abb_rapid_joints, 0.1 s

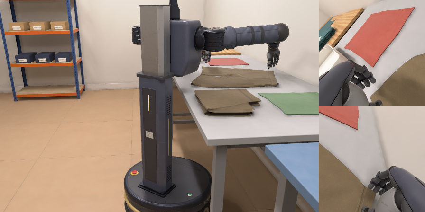R joints 97 49 -108 72 91 -44 13, 690 -338 855, -1 0 -100, 98 20 -1, 38, tips 15 21 124, 21 73 126, 4 73 125, -12 73 122, -27 76 109. L joints 84 24 -86 88 49 -83 78, 638 82 857, 0 0 -100, -97 -23 0, 37, tips 15 -21 124, 21 -73 125, 4 -73 125, -12 -74 122, -28 -76 109. Torso joints 576. Base. Camera -1230 -811 1230, 77 54 -33, 57 -82 -1
T_ROB_R: MoveAbsJ [97.5,49.3,-107.6,71.5,90.5,-44.3,13.3], vmax, fine, tool0;
T_ROB_R: g_MoveTo 37.7;
T_ROB_R: Set_thumb [14.9,20.6,124.5];
T_ROB_R: Set_index [21.1,73.4,125.6];
T_ROB_R: Set_middle [3.8,73.1,125.2];
T_ROB_R: Set_ring [-12.5,73.5,121.9];
T_ROB_R: Set_little [-27.2,75.7,108.7];
T_ROB_L: MoveAbsJ [84.2,24.2,-86.0,88.1,48.7,-83.2,78.4], vmax, fine, tool0;
T_ROB_L: g_MoveTo 37.1;
T_ROB_L: Set_thumb [15.1,-20.9,124.1];
T_ROB_L: Set_index [21.1,-72.6,125.2];
T_ROB_L: Set_middle [3.9,-73.4,125.0];
T_ROB_L: Set_ring [-12.3,-73.8,121.9];
T_ROB_L: Set_little [-27.7,-75.5,109.3];
Set_torso [575.8];
Set_base [0.0,0.0,0.0];

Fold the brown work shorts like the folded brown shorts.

T_ROB_R: MoveAbsJ [94.6,47.2,-106.5,67.7,91.9,-42.3,10.1], vmax, fine, tool0;
T_ROB_R: Set_thumb [15.0,20.3,124.8];
T_ROB_R: Set_middle [3.7,72.8,125.4];
T_ROB_R: Set_ring [-12.5,73.4,121.9];
T_ROB_R: Set_little [-27.2,75.5,108.7];
T_ROB_L: MoveAbsJ [82.6,23.9,-86.7,87.6,46.6,-82.5,80.1], vmax, fine, tool0;
T_ROB_L: g_MoveTo 37.3;
T_ROB_L: Set_thumb [15.2,-20.6,124.2];
T_ROB_L: Set_index [21.1,-72.8,125.2];
T_ROB_L: Set_middle [3.8,-73.0,125.1];
T_ROB_L: Set_ring [-12.4,-73.6,121.9];
T_ROB_L: Set_little [-27.7,-75.2,109.3];
